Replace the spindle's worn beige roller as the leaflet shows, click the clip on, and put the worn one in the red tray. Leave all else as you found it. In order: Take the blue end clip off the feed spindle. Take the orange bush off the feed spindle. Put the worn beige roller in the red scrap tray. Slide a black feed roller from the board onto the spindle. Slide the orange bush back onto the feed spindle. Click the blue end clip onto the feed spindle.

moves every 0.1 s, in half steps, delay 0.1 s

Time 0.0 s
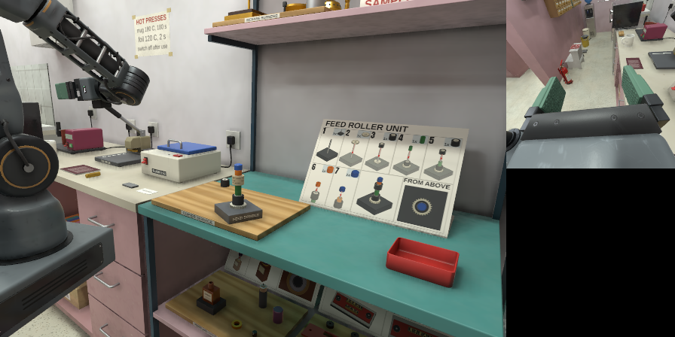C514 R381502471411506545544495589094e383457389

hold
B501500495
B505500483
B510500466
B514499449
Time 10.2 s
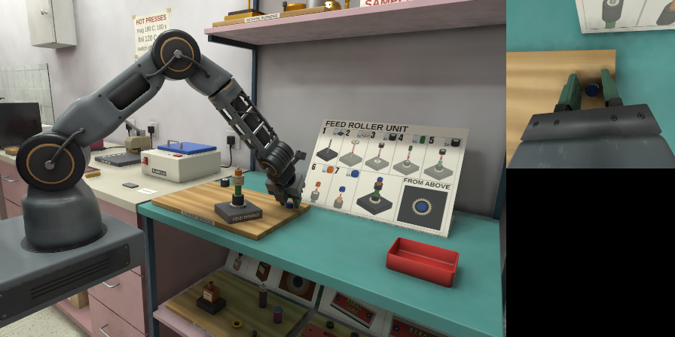C514 R528580482529577557589500455034e457483431

R495420497
R487404494
R478400490
R464402482
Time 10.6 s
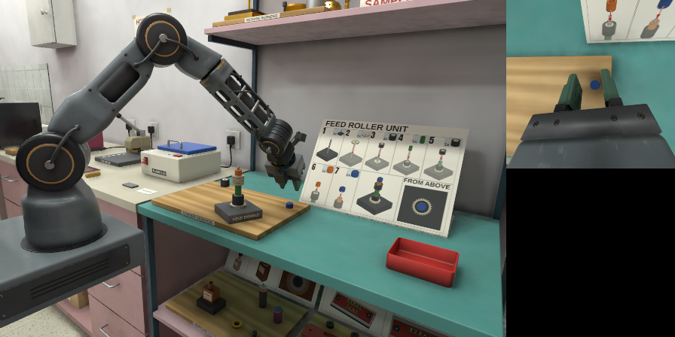C514 R526562481529577557589500455034e446473427

R449410474498500500509
R433426467498502500500
R422444461498506500500
R413464456498506502500
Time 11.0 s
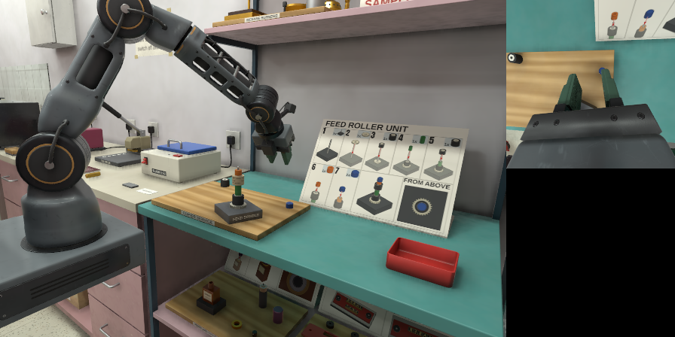C514 R516546476529578556589500454039e434465421

R407480455496506503500
R411496457496506503500
R420506461
R444516471498502502500
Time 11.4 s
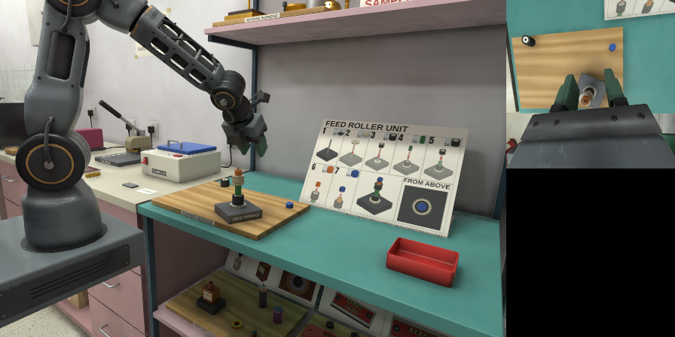C514 R498541467531579553586499450043e414458414

R471520485
R491516494
R498506498
hold
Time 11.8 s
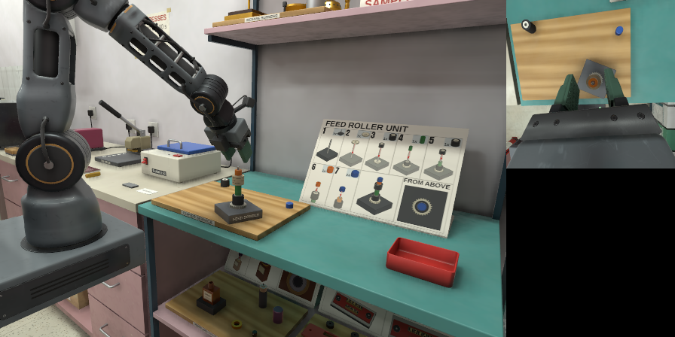C514 R490544463531579552586500449043e408457412

hold
R502508502500500500487
R503516504
R503530508
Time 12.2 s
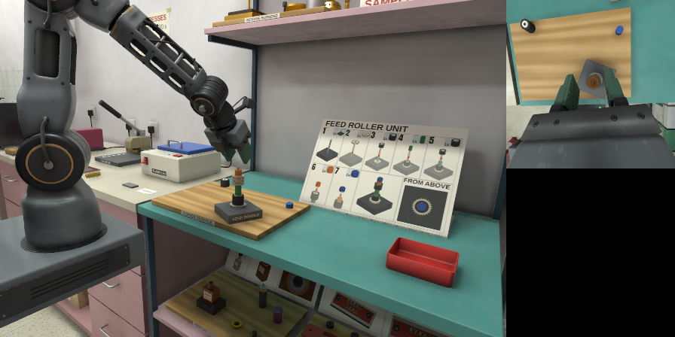C514 R490545463531579552586500449043e409457412

R506538509
R505532507
R503522506
R500510502
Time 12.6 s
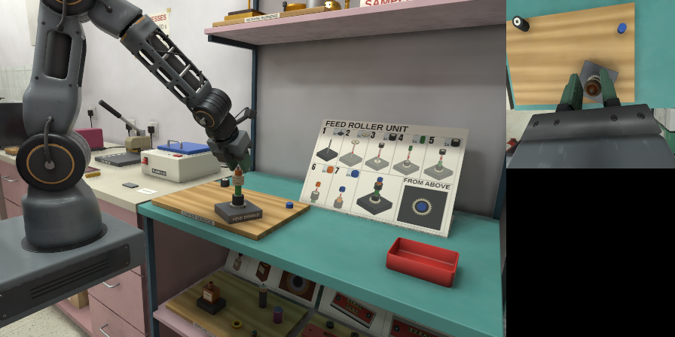C514 R491551464531579552586500449030e414458414

hold
R500500500
R500500500500500500470
hold
R500500500
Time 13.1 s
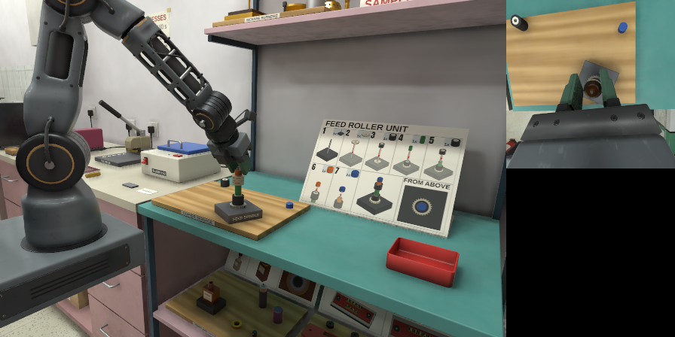C514 R491552465531579552586500449029e415458415

hold
hold
hold
hold
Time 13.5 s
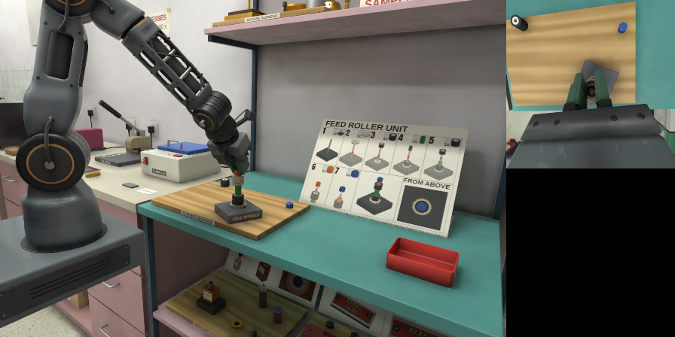C514 R491552465531579552586500449016e415458415

hold
R500486500
R498472502
R490454510500498500500
R478446524500492500500
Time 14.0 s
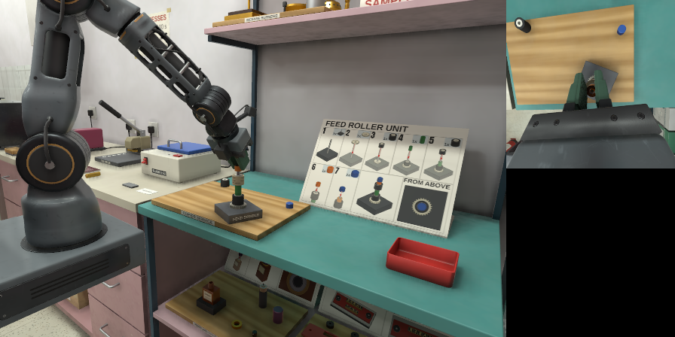C514 R491548465531580552586500449016e413458414

R457460544500480500500
R443484557500470500500
R438504564500464502500
R436512566500462502500
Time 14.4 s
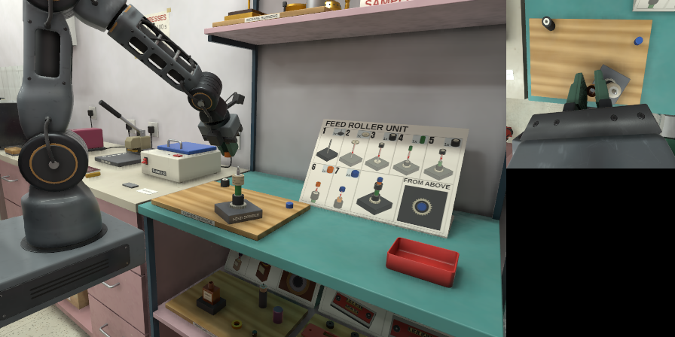C514 R481542474523580556593499463016e407457412

R440520561502462500500
R447530554502462500500
R451544547500468502500
R455558544500476502500
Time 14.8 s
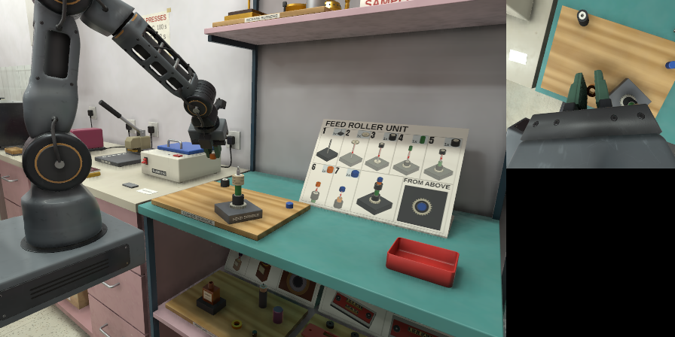C514 R468548488505580560600500492016e412458417

R460578539500486500500
R467594532
R479598522
R490592512
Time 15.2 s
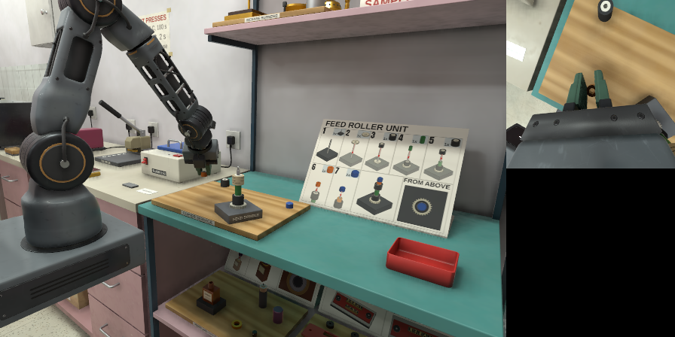C514 R461564494501580560600500498016e418460424

R494568503
R498544498
R500520498
hold
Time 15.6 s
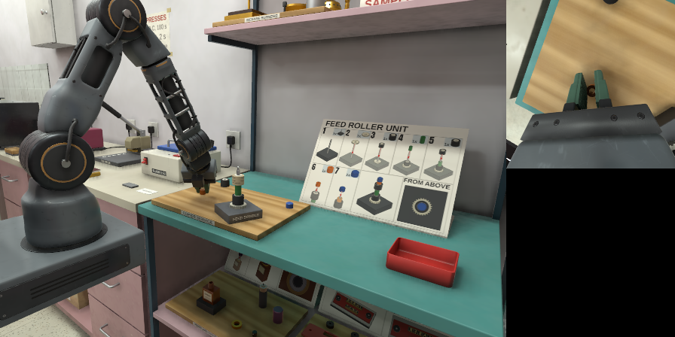C514 R460577495501580560600500498016e428465434

hold
hold
R500510500
R498520500
R498522502
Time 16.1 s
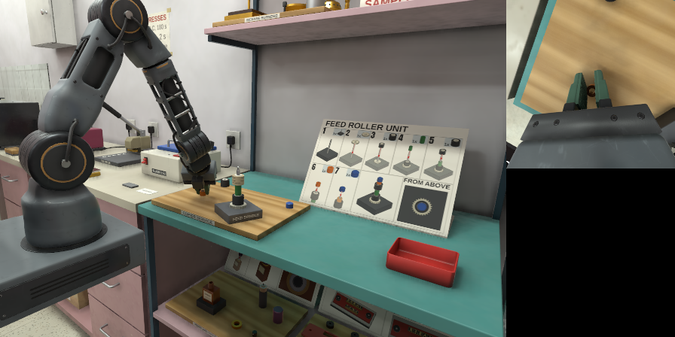C514 R460578495502580560600500498016e428466434

R500516500500500500515
R500508500
hold
R500504500
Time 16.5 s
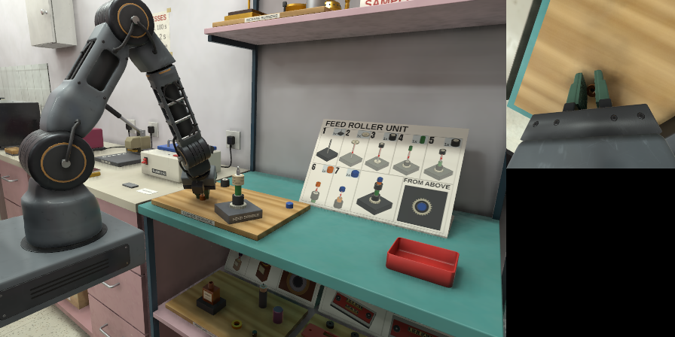C514 R460581495502579561600500498016e430467436

hold
hold
hold
hold
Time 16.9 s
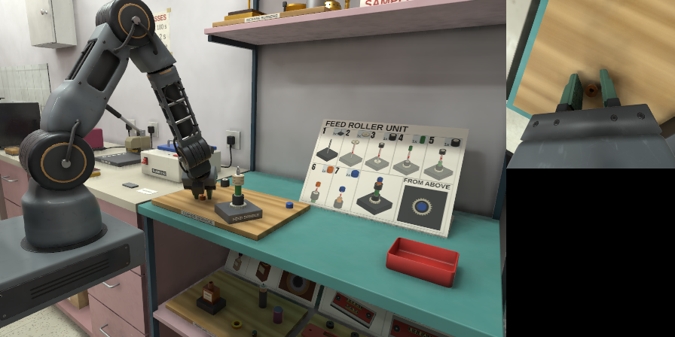C514 R460581495502580560600500498030e430467437

R500490500
R500476500
R500450498
R501428496
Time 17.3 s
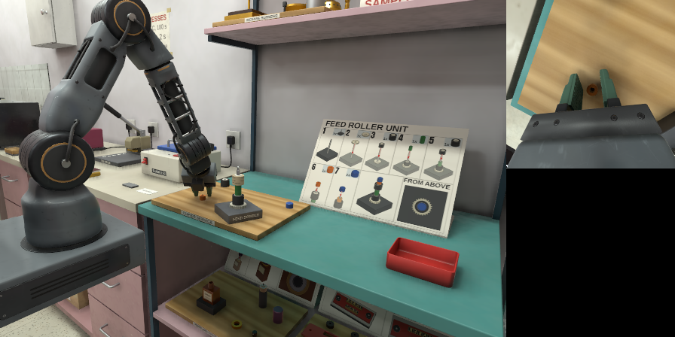C514 R460576495501580560600500498031e427465433

R509412492
R514404485
R522406474
R530412464500502500500
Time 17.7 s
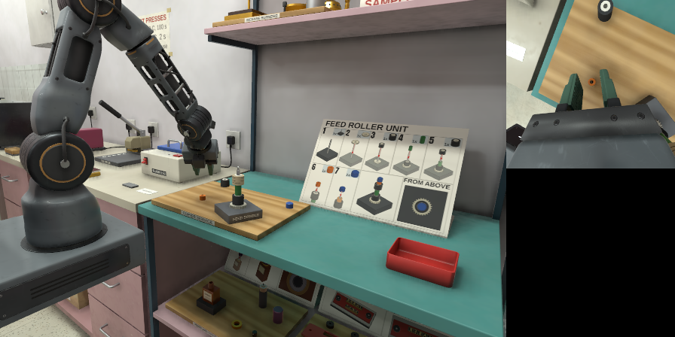C514 R462559493501580561600500498031e418460424

R541428456502512500500
R548442449504524499525
R555456442506530499500
R560468435506532499500
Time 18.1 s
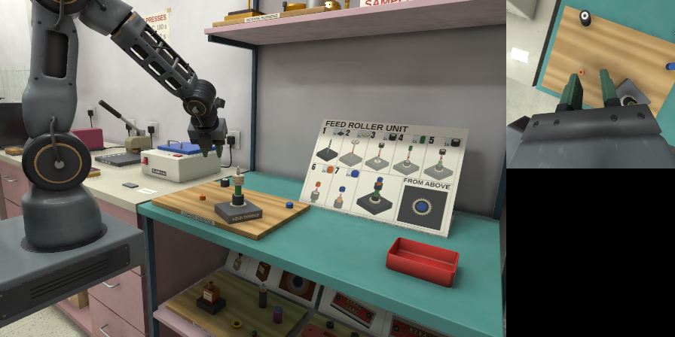C514 R471544483509578562599499486031e409457414

R564482428504532499500
R564492428504532499500
R556500437504526499500
R544508452502520500500
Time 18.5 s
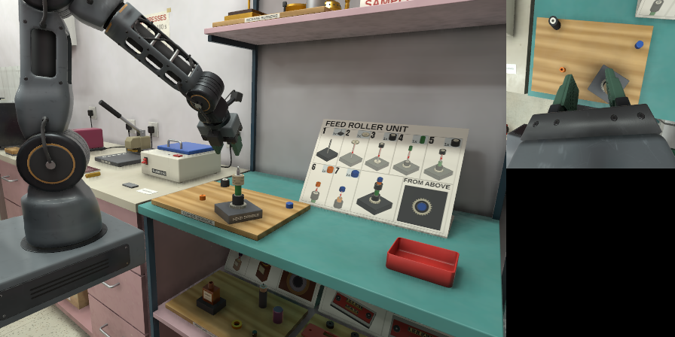C514 R484540468523576561593500464050e406457411

R529516469500512500500
R515520483
R507512493
hold
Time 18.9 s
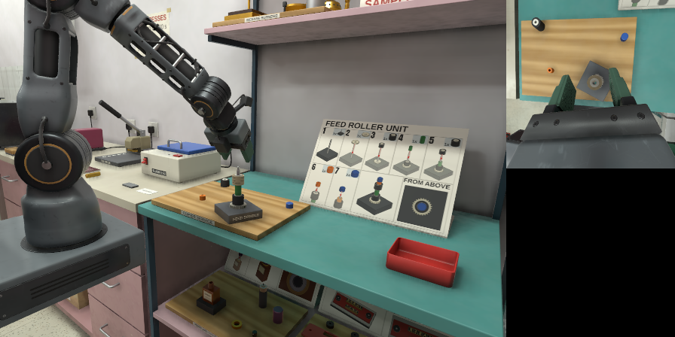C514 R489543462527575560591500458056e409457412

R500500500
hold
R500502502500500500487
R500508502
R501516504
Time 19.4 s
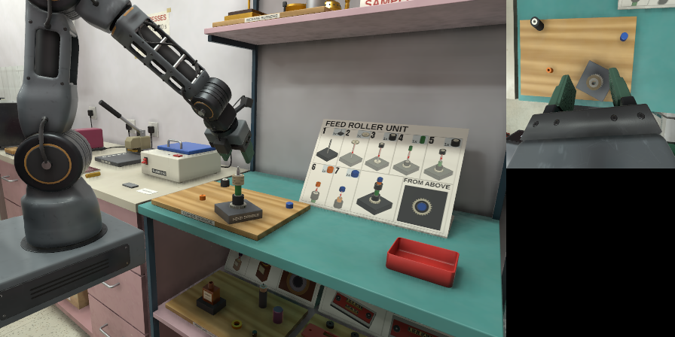C514 R490544463528575560591500458056e410457412

R503530506
R505540507
R505544507
R503542508
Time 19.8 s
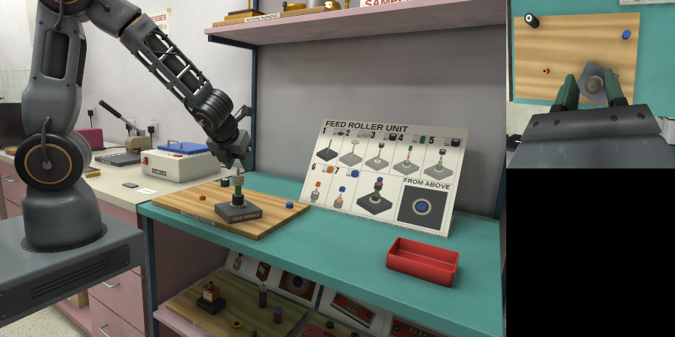C514 R490552464527576559591500458043e416458414

R503534506
R503522504
R500510500
hold
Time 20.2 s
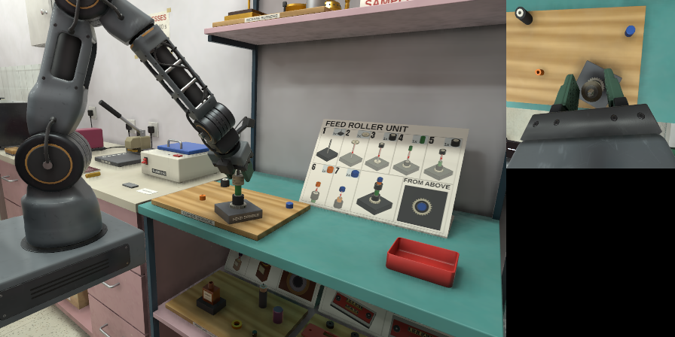C514 R491557465528576559591500458043e420459415

hold
R500500500502500500460
R500500500502500500460
R500500500500500500460
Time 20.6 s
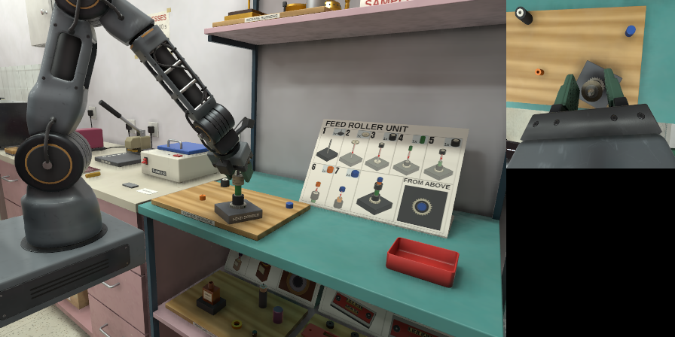C514 R491557465528575560591500458043e421459415

hold
R500500500500500500461
hold
hold
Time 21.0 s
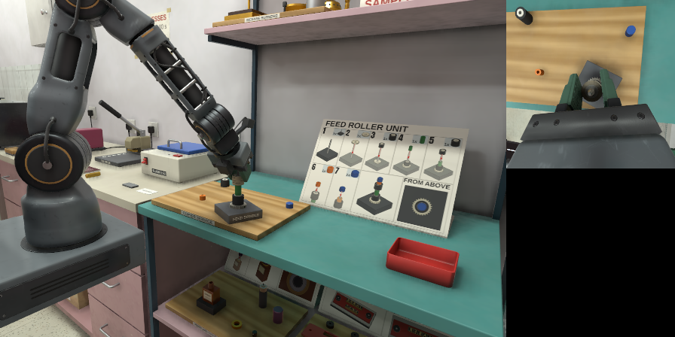C514 R491557465528575560591500458031e421459415

hold
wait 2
R500488500
R500472500
R502446500
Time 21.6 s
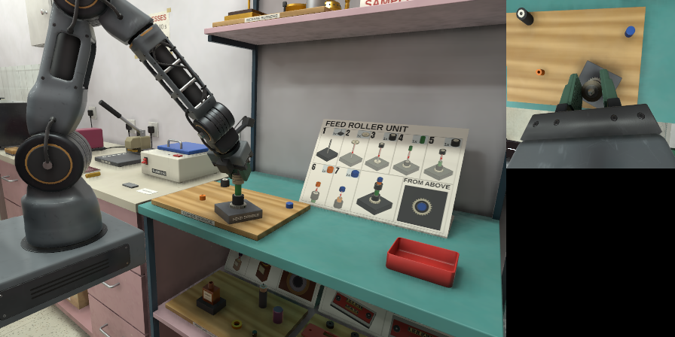C514 R491554465528575560591500458031e419459415

R506426497
R527426483500502500500
R555440466500506498500
R577464452500514500500
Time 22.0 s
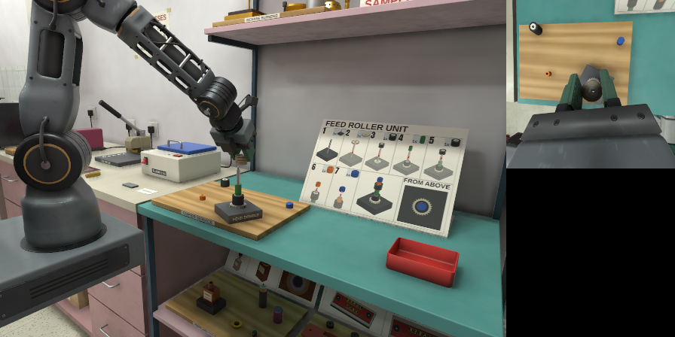C514 R494541462528575560590500457031e413458412

R588482446500524500500
R592494443500526500500
R593498441500522498500
R593502441500520498500
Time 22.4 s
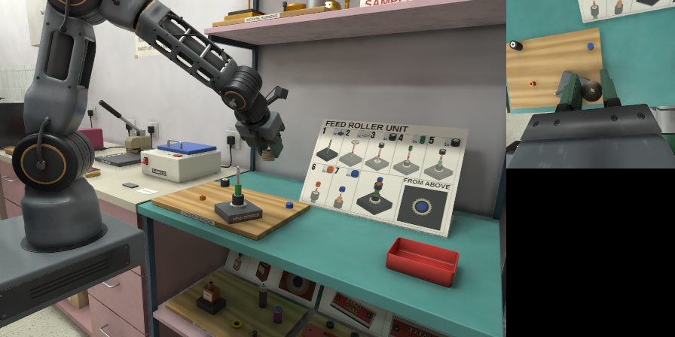C514 R513537451537575555583501444031e420459412

R592502443500522500500
R592504443500522500500
R591506441500522498500
R593508441500526498500
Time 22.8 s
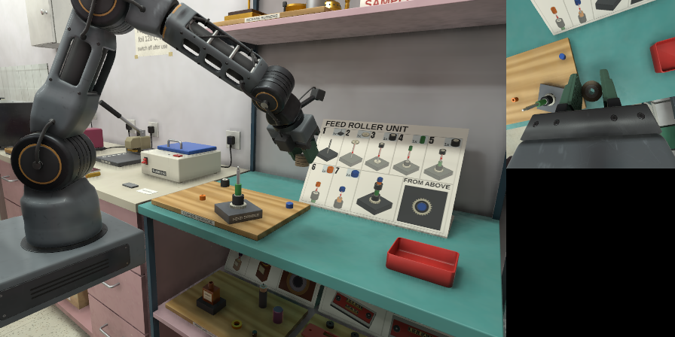C514 R533538439545575549573501432031e433463411

R591510441500528498500
R591514441500528498500
R591516441500530500500
R590522444500534500500
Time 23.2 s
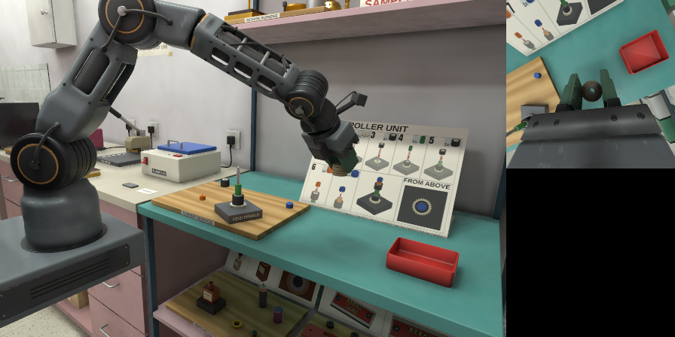C514 R553540426553575539558501419031e446470408

R588526444500532498500
R584534447500520498500
R580544449
R573558455
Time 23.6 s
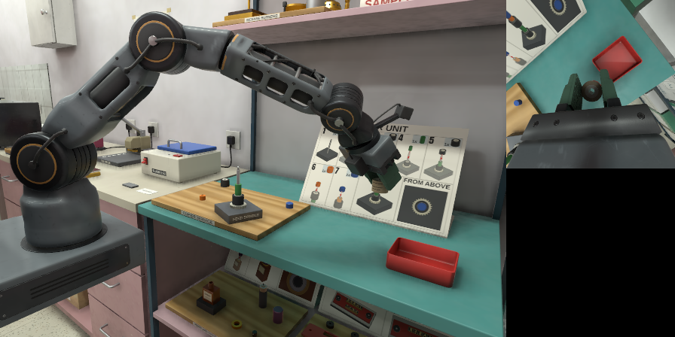C514 R573548413559575529543501410031e463486404

R566568460
R550576471
R531576482
R515560491
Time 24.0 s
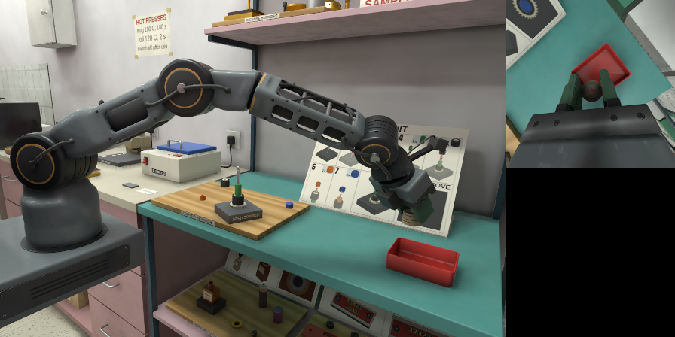C514 R584563407559575529543500410031e473504401

R506538497
R502518500
R500506502
hold
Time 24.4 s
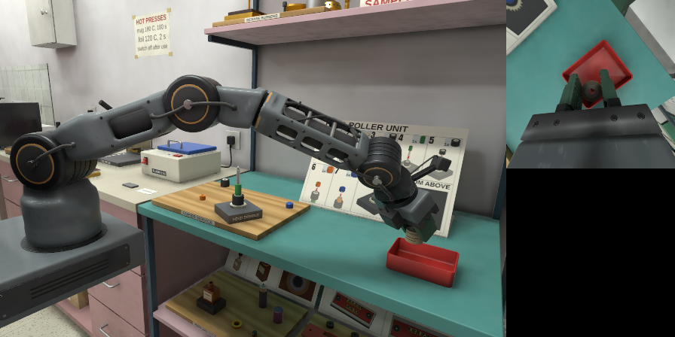C514 R585568406560575528543500410031e475507400

hold
R505510503
R509522505
R513542506500502500500
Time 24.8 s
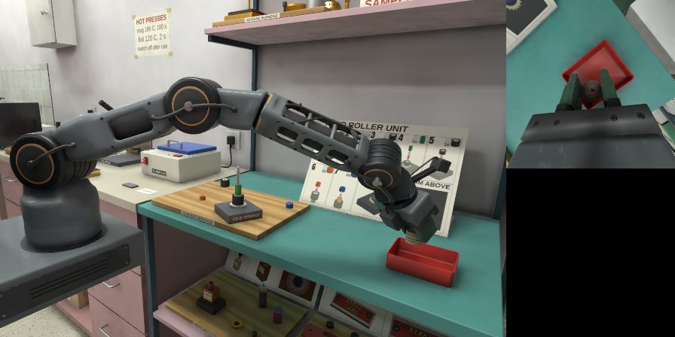C514 R586571407560575529543500410031e476509401

R513556506
R509552505
R505538503
R500524500
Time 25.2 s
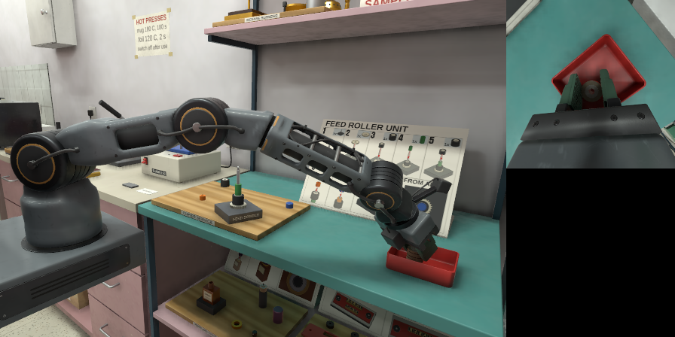C514 R588581408560575528542500409031e478517401

R498518500500500500511
R500508500
hold
hold
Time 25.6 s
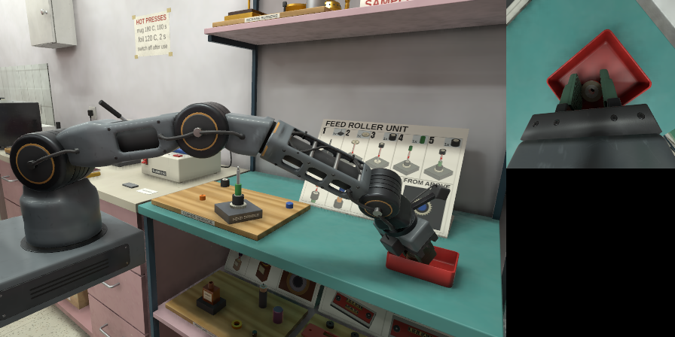C514 R588583408560575528542500409031e478518401

hold
hold
hold
hold
R500488500
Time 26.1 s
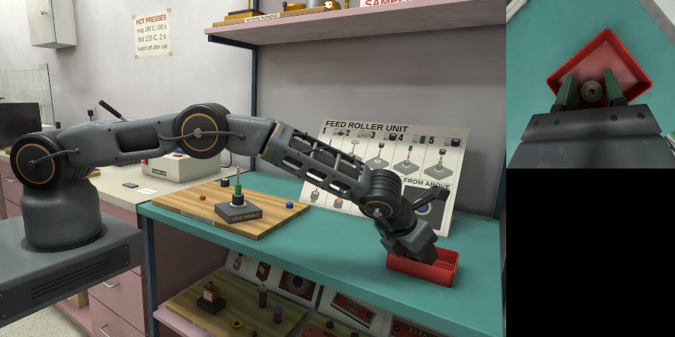C514 R588583408560575528542500409042e478519401

R498470500
R496442503
R493420507
R481412522
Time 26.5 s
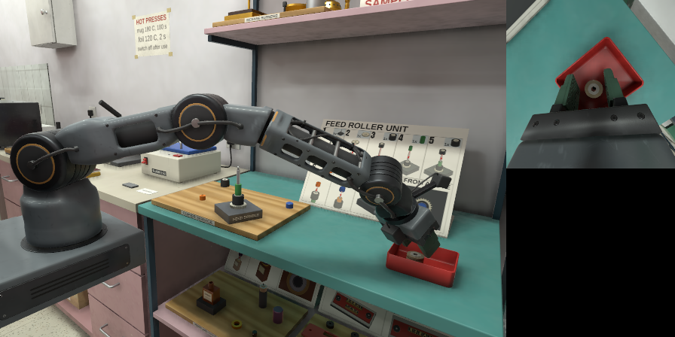C514 R588575408560575528542500409042e477514401

R466412538
R453424555
R442438565
R437454572500496500500
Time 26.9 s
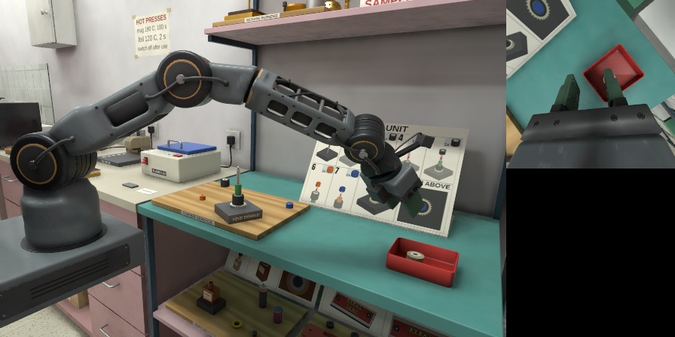C514 R579557417560575528542500409042e470497405

R436464574500490500514
R436474574498478502500
R436480574498468502500
R434484577498464502500
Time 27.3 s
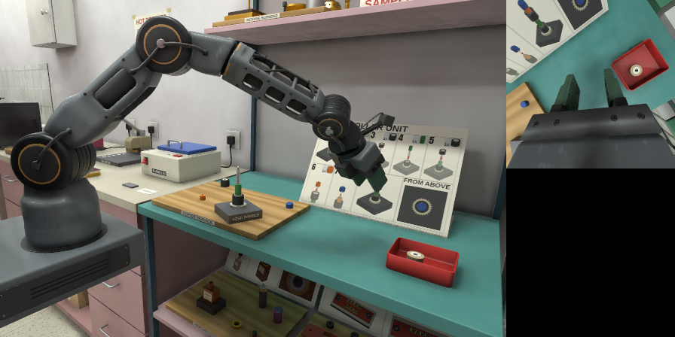C514 R565550432557575534552500414046e460482411

R431486579498464502500
R427488584500464500500
R425492584500466500500
R423494584500470502500
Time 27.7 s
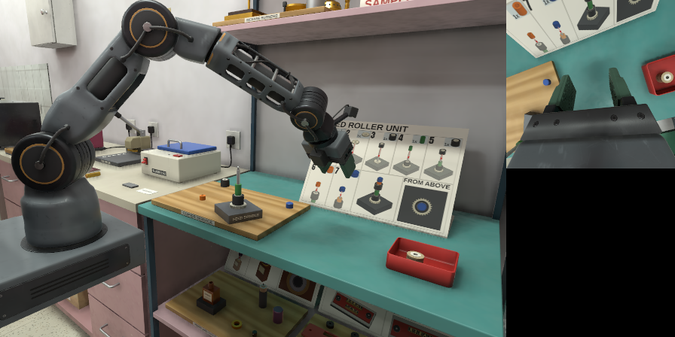C514 R548547451545576548574499432056e450473416

R425496584498472502500
R425498584500472502500
R425498584500474502500
R425500584500476500500
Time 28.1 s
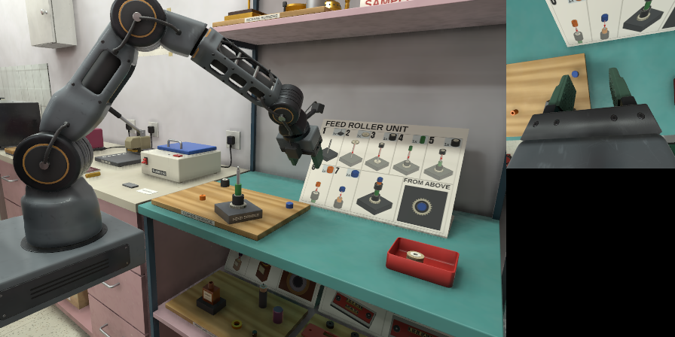C514 R534546467535576554584499446056e444470419

R425500582500476500500
R425500582500476502500
R427502582498476502500
R425504582498474500500
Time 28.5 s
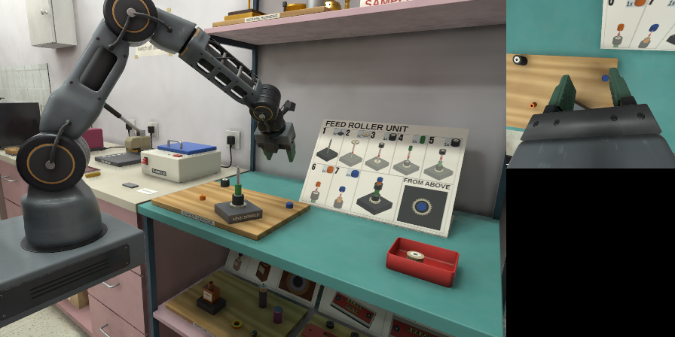C514 R515546487524577559593499464056e437467425

R425504582500470500500
R427506580500466502500
R430510575500464502500
R433512569498464502500
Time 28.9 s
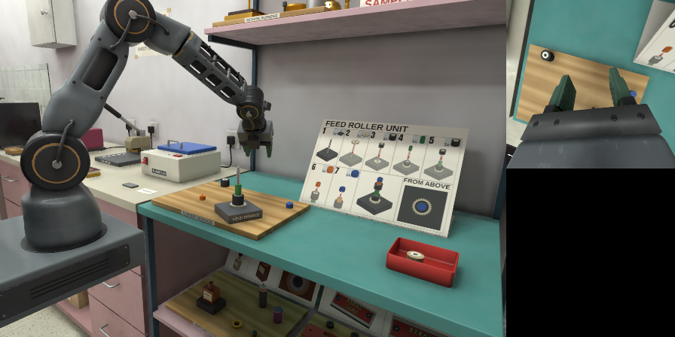C514 R501547502511577563599499484056e434467429

R438514564498466500500
R440520565500476500500
R437528570502488502500
R434538573
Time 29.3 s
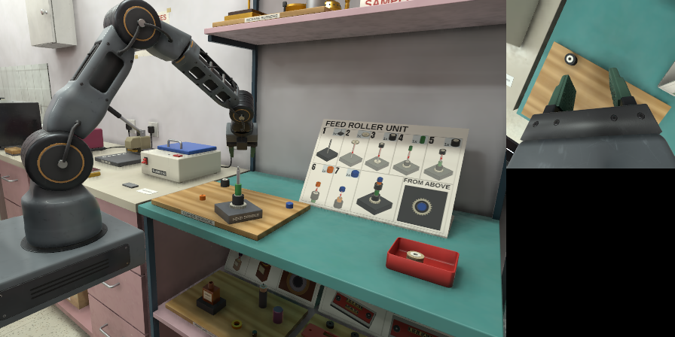C514 R487551516498578563600500504056e434469436

R437550570500498500500
R451562555
R466568538
R481556520
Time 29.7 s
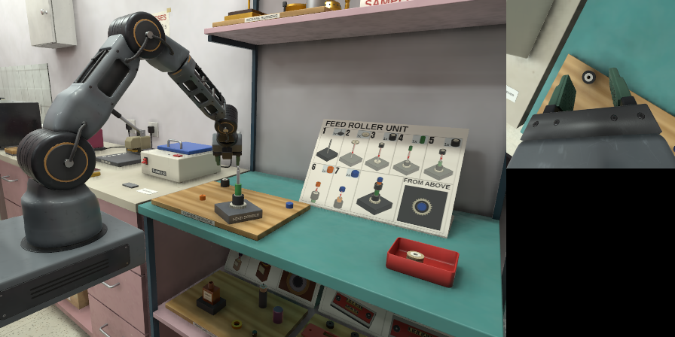C514 R475563529497578563600500506056e433473445

R493538507
R498518502
hold
hold
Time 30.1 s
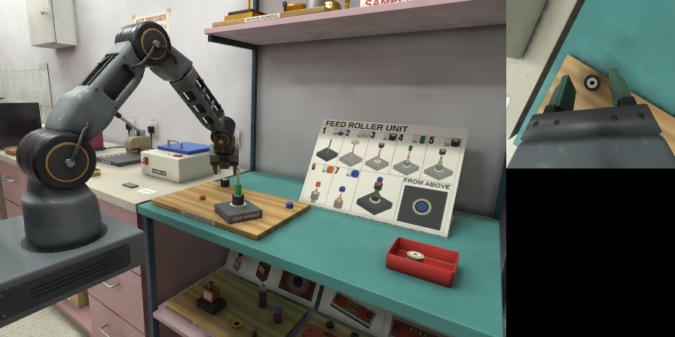C514 R474570531497578563600500506056e435476449

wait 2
R500510502500496500487
R499522504500494500500
R497536509500490500500
R496542511500486500500
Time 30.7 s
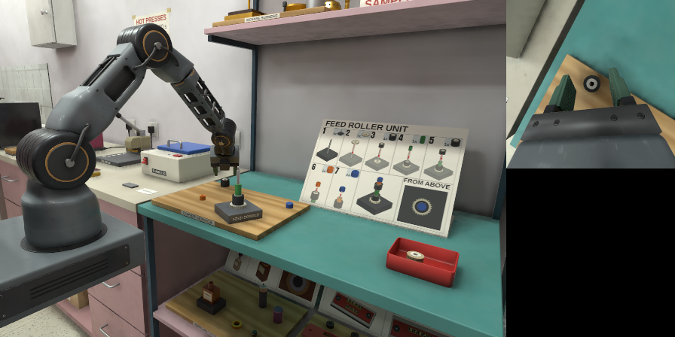C514 R474573532495578563600500509046e437479451

R497538509500488500500
R499528504500492500500
R498514502
hold
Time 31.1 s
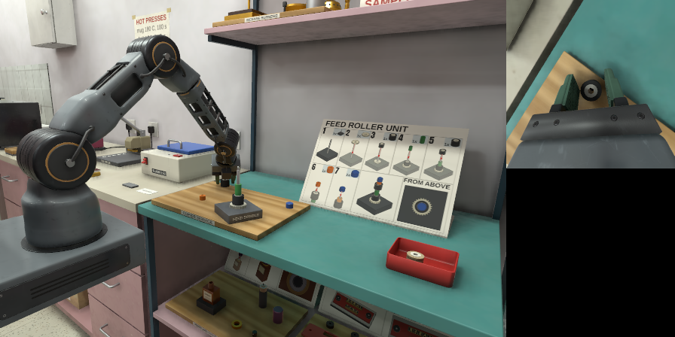C514 R473580533490578562599500516043e439483454

hold
R500500500500500500460
R500500500500500500460
R500500500500500500460
hold
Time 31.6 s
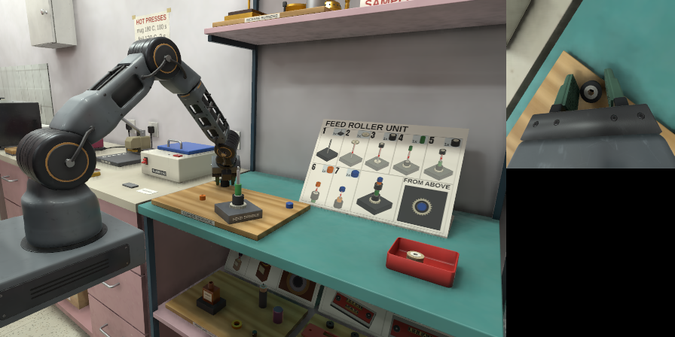C514 R473580533490578562599500516041e439483455

R500500500500500500464
hold
hold
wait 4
R500486500
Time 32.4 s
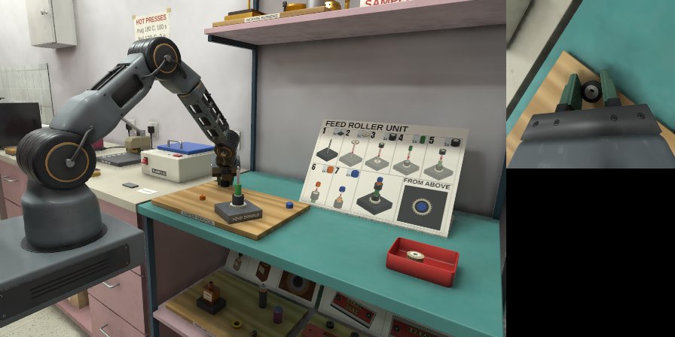C514 R473580533490578562599500516031e439483455

R500470500
R501442496
R502420489
R506404477
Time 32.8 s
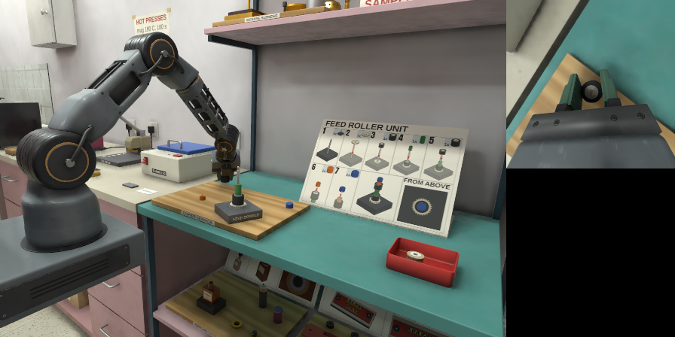C514 R473572533490577562599500516031e436478450

R510402462
R514408443
R516420430500502502500
R518440428500514502500
